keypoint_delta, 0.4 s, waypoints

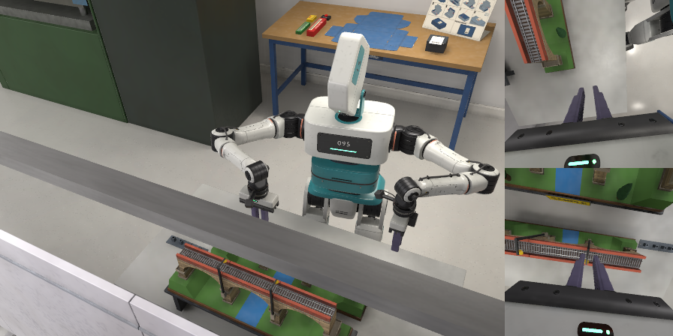R -61 1201 1089, -1 100 -2, -88 0 48, 20. L 399 1222 997, 0 100 0, 48 0 88, 21. Base. Camera 1444, -5 64 76, 100 8 0

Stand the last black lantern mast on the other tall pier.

R562489613501500504501500503 L500500500 B500500500
